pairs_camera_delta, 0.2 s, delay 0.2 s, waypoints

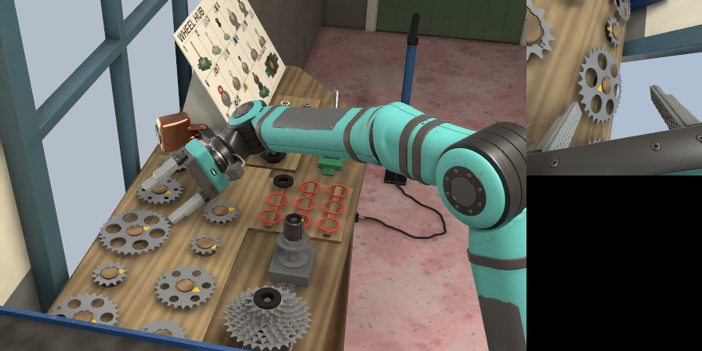R -187 48 1400, -77 63 -13, -37 -61 -70, 93. Base. Camera 896, 0 -82 -57

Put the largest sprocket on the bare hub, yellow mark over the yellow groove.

position x=-16 y=+6 z=-7 rotation rx=+0.0 ry=+0.0 rz=+0.0 | base forward=+1 left=+0 turn_left=+0.0
